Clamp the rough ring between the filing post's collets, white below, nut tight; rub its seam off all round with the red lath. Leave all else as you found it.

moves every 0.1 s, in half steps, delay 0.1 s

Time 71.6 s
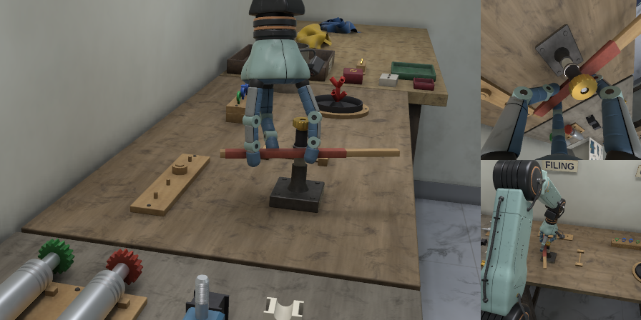C520 R512574460504597477523477406048t500490644i539530654m465512657e570457450

R416500521502522500500m505489498
R422500523502524500500
R484500519500524500500
R549500510500524500500
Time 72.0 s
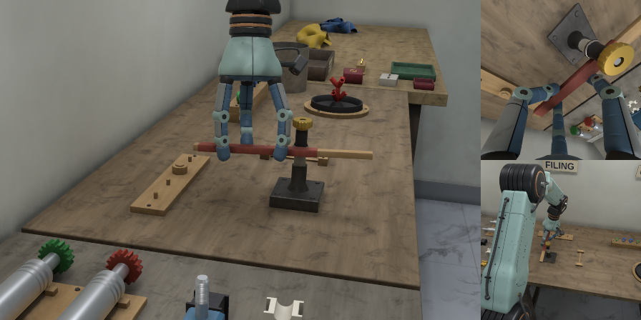C520 R499574464500597477503477403048t500489645i541529654m467511656e565463453

R584498501500524500500t500508496i503487500
R580498498500522500500
R522500513500522500500m506492498
R462502533500522500500t500506497
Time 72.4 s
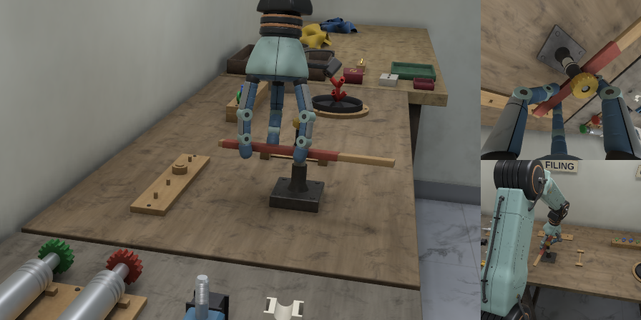C520 R512574463495597477484477404048t500490644i539531654m466512656e572455451

R431502549500522498500
R436502550500522498500
R491500523500524500500
R551498490502524502500
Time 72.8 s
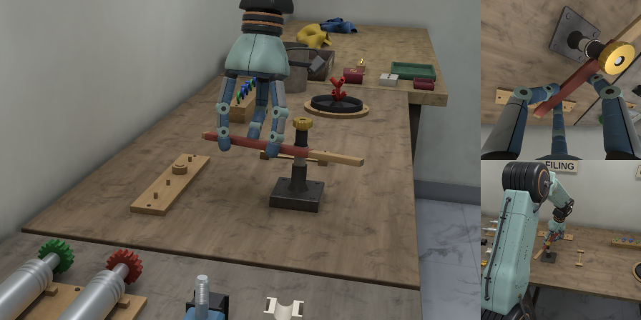C520 R500575472492597478467477409048t500489644i541530654m467511656e568460455

R580498470502524500500
R574500468500524500500
R526502503500522498500
R482500539500520498500
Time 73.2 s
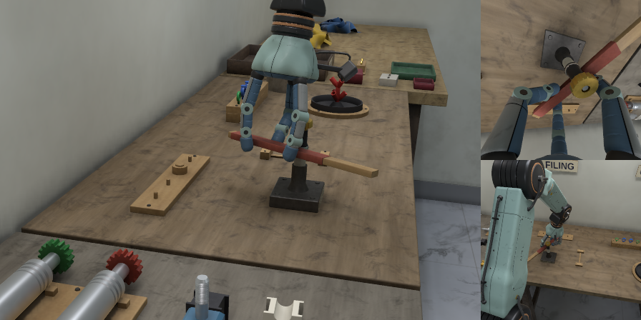C520 R513574466487597481450477417048t500490644i540531654m466512656e575453451

R475500540500512498500
R490502520
R501500506500498500500
hold
